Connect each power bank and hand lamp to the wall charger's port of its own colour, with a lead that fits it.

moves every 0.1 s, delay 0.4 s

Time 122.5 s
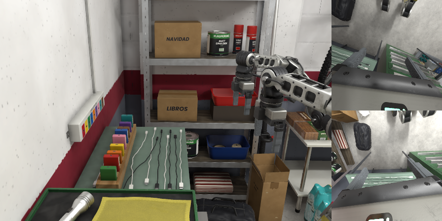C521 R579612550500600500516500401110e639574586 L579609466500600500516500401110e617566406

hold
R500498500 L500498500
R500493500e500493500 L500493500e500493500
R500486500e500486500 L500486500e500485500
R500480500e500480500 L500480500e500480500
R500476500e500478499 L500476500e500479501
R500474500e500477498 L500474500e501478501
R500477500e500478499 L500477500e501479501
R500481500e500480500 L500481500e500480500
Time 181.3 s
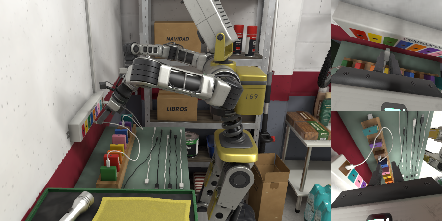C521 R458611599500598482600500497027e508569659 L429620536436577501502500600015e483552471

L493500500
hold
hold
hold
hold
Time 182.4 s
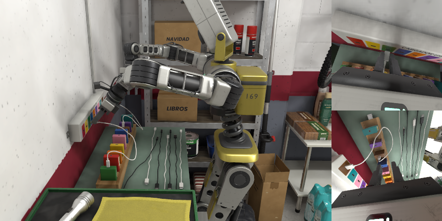C521 R458610599500598482600500497027e508569659 L424620537436577501502500600015e482553472

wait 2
L493500499501500502500
L497500499501500501500
L499500499
L500500500500500500511
hold
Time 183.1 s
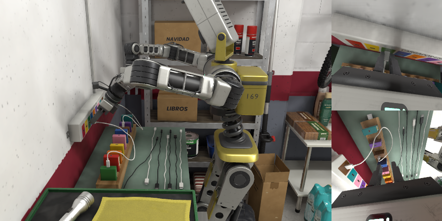C521 R458610599500598482600500497027e508569659 L422620537436577501502500600015e482554473

hold
hold
L502498500
L510489499
L519477499500499500500
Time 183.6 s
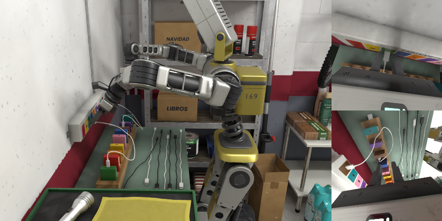C521 R458611599500598482600500497027e508569659 L422620537436577502502500600026e482554472

L528471496501493499500e510478495
L531472492502487498500
R500500500501500500500 L528478490503483497500
R501500500502500500495 L525485488503481496513
R504500499506499500500 L526492483502481497500
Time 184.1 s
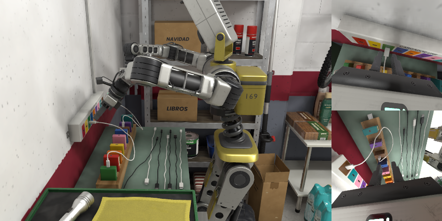C521 R458611599500598482600500497027e508569659 L428613536436577501501499600026e483551470

R509501498511499500500 L528497479501481498500
R512501496516500500500 L528501475500482499500
R514501496518500500500 L527504474499484499500e506494493
R514501496519500500500 L526508475499487499500e506495493
R515502497520500500500e486483479 L524509476498489500500
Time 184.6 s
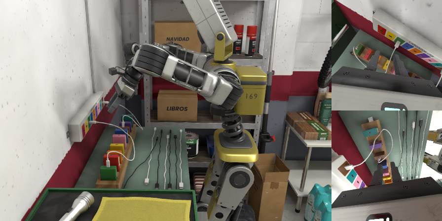C521 R458611599500599486600500498022e507568658 L441605530441580486472496596039e488542469

R515503496520499500500e487477476 L523511477498489500500
R516506496519499500500e488474473 L522514476498489500500
R517511496519500499500e488474468 L520518476498490500500
R517517496519500499500e488477464 L518523476498490501500
R518525496519500500500e487481457 L515531475498489501500
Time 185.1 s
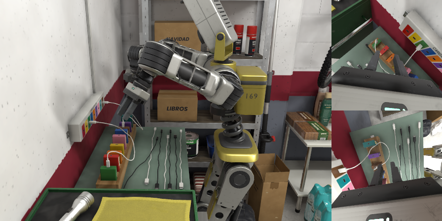C521 R466611597500598520600500498022e500562649 L456607517448580470447497585039e491540465

R520533496518500500500e485491453 L511538475499490500500
R520541496517500500500e482511456 L507545477499491500500
R519548496514500499500e481529460 L503549480498492500500
R517551497512500499500e483538464 L500551483498493500500
R515551497510500500500e487540466 L500551485499495500500e491540498
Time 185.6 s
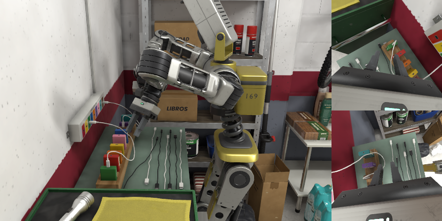C521 R475619595500584554600500499022e493549631 L466619503454578458431499572039e490544462

R511549497507499500500e492541473 L500550488500496500500e495547493
R506546498504499500500e496541485 L500546492e498548495
R503536500 L500535498e498534499
R501524501500500500500 L500524500
R500512500 L500512500
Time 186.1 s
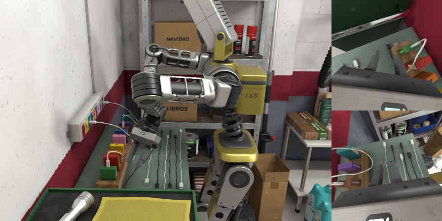C521 R485647593501566575600500499022e484563609 L468648492461577449421500561039e484562462

L501503500500500500500
hold
hold
L499500500
hold
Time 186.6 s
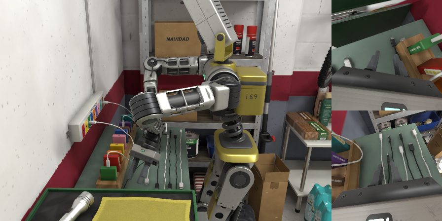C521 R487662593500564577600500499022e483578604 L468662491462577449420500560039e483577461

L500500500
hold
L500500500501499500507
L499500499503497499500e505504491
L498501498506494498500e510508482
L498501496510491497500
L498501496512489496500
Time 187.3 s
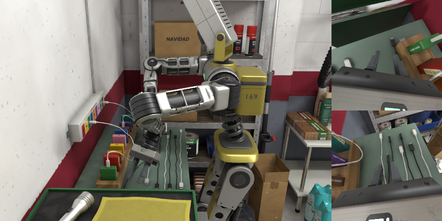C521 R487661593500564577600500500022e483578604 L468662491461577449420500560039e483577461

L498501496513488496500
L497502496513488496500
L497502496513488496500
L497501496513488496500
L497501496513488496500
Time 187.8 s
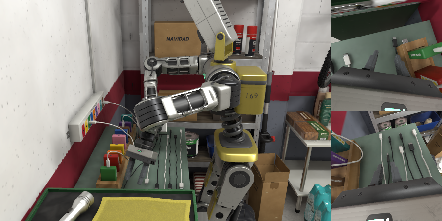C521 R486661593500564577600500500022e483578604 L467662489471585455413496549046e488579452

L497502496513488495500
L495503494513488495500
L492503492513488496500
L486506488512489496500
L480510486511490497500
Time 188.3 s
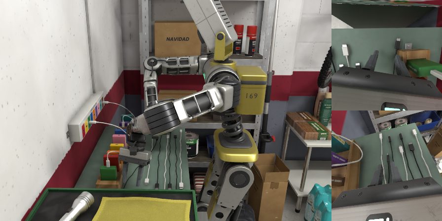C521 R487661593500564577600500500022e483578604 L465663487487595473404494527046e496578442

L481517488506493499500
L481526487501496501500
L481532487
L481532488
L495504499500500499500 B500500500
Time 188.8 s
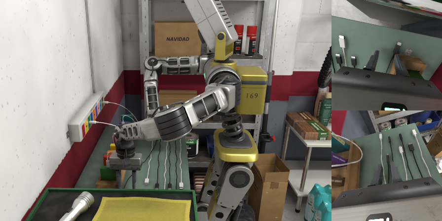C521 R487661593500564577600500499022e483577604 L462665484500600496400500506042e503579436

L496503499
L495503499500499500496
hold
L494503499
L495503499
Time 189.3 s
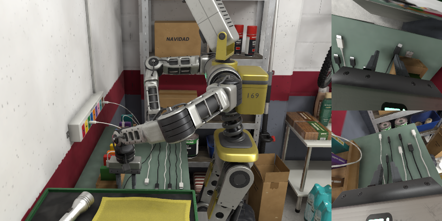C521 R487661593500564577600500500022e483578604 L462667484500600499400500506044e504581435

R499501500 L496502499
L497502499
L500501497498500500504
L501501491496498500500
L499502487495497500500
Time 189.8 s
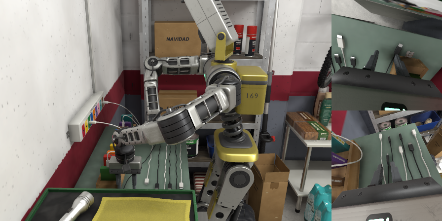C521 R487661593500564577600500500022e483577604 L462667484501600500400501505044e504580435

L496504492
L491506499499500500503
L486508502
L486510501
L491511501
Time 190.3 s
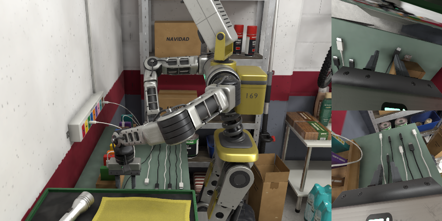C521 R487662593500564577600500500022e483578604 L462667481500600497400500503043e505580434

L497511502
L499509501
L503506500
L511503500
L517502500500500500491
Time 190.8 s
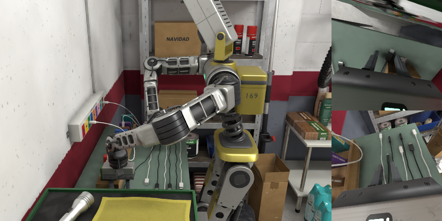C521 R487661593500564577600500500022e483578604 L456672480501600495400501502046e501583438

L520502501e507498494
L516497502499501500487e504495496
L510487503497502500500
L504480504493504501500
L504482507488507502500
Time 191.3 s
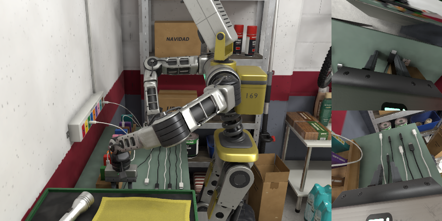C521 R487661593500564577600500500022e483578604 L459674481500600495400500502041e502584437

L505487509485508503500
L505489509484509503500
L504490509484509503500
L503492509484509503500
L501495509484509504508
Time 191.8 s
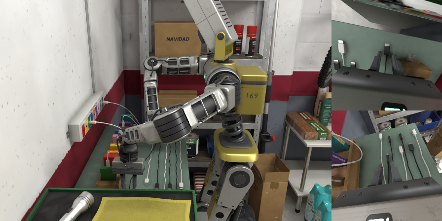C521 R487661593500564577600500500022e483578604 L465668483497599485400499509028e501580437

L499496510485509504500
L499498509485508503500
L499499508486507503500e483503529
L500499507489506502500e487502525
L499499505492505502500
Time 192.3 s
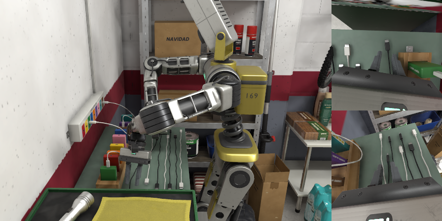C521 R487661593500564577600500500022e483578604 L466663487486590458404497526030e490580449

hold
L500500500498501500500
L500500500
hold
hold
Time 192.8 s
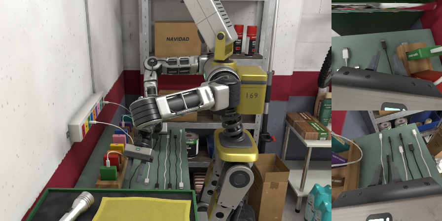C521 R487661593500564577600500500022e483577604 L466662492475577441408500539036e483581463

hold
R501504512500502500478 L499508489501496500496
R502508526500504500500 L497515478501493500500
R503511536500505500500 L496518474501492500500
R504513540500505500500 L496518477501493500500
R503514536500505500500e506511535 L497516485
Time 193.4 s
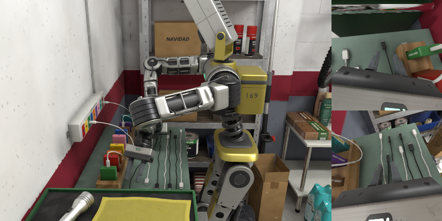C521 R487662593500564577600500500022e483578604 L466662492474576440408500539036e482582464

R502513527500504500500e508518533 L499513493
R501513515e507519521 L500508497500500500500
R500513505
R500508500
R500503499500500500518
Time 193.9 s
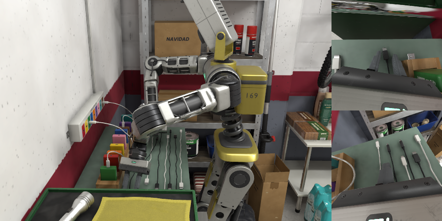C521 R488667610507564576600500491000e485580619 L464671480482577439404500528032e486585458

hold
R501501499
hold
R499501498
R498501490
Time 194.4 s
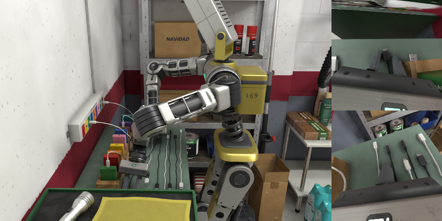C521 R489672615508564576599500489000e487586624 L464673480482577439404500528032e486586458

R497501481
R497501478
R497501480
R498501487
hold
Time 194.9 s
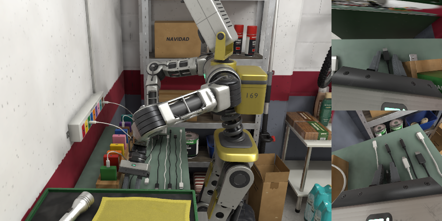C521 R489672612509564577599500489018e487587622 L464673480482577438404500528032e486586458

R500501497
R500501498499500500482 L499501499500500500468
hold
hold
L500501500
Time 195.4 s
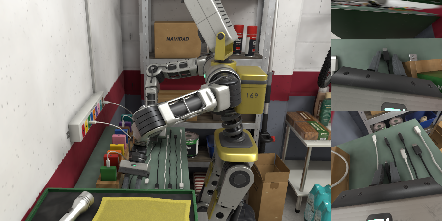C521 R488672606509564577599500489018e486589617 L464673480482577439404500528032e486586458

hold
hold
R499486497 L501486502
R499471493498500500500 L504471503
R497461488494500501500 L512460503500502500500e504476488
R494457483490499501500 L521457501500504500500e507474485
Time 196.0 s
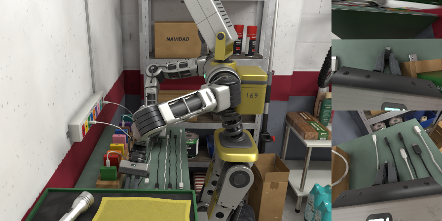C521 R488672606509564576599500489009e486589617 L464673480482577438404500528015e486586458

R491455478486499501500 L525455499500506500500e509475483
R490456474484500500500 L524454499499507500500
R487458471483500500500 L514455498499509500500
R484460468482499501500 L503457498499510499500
R482463465482499501500e505479507 L493459498500511499500
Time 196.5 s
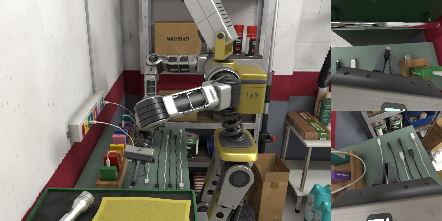C521 R486655599507573568599500490009e485577621 L470655481479577440405499533015e488577453

R481466464481499501500e504483502 L486462498500512500500
R480468463481499501500 L480463498500513500500e518479487
R479470463481499502500 L476464498499514500500e518479487
R478472463481499502500 L476466498499514500500
R479474464481499501500 L477469498500515500500
